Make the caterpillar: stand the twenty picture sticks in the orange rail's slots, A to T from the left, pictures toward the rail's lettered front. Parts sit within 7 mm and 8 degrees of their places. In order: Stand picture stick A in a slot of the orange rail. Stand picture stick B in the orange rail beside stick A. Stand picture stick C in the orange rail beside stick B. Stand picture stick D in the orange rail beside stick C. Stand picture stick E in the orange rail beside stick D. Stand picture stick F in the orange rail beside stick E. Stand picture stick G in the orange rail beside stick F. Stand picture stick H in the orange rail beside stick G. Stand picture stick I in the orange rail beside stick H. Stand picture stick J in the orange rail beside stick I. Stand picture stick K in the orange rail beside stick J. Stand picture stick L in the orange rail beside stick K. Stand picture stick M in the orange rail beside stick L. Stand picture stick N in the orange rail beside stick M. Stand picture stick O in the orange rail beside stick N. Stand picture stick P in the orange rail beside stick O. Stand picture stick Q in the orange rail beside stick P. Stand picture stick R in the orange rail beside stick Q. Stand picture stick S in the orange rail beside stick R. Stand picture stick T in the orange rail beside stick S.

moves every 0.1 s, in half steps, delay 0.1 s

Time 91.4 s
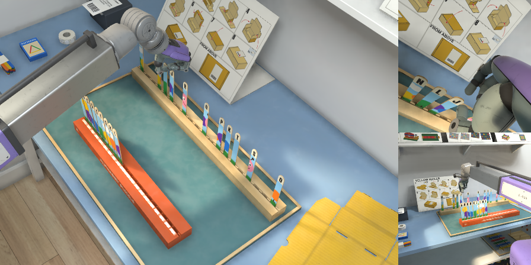C550 R489729499493600499585507552004t518531604i518564605m506536587r491532578l482532570e454681463

hold
hold
hold
R500518500t500502500i500499500
R503536501t500505500i501496500
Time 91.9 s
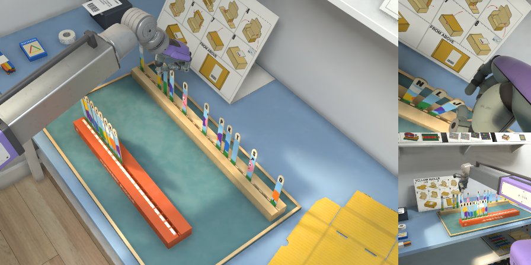C550 R489730500493600499585506552004t518531604i518564605m506536587r491532578l482532570e454681464

R503536501
R501520497499500498500i501495499
R498506496t500502500i500495499
Ri500495499
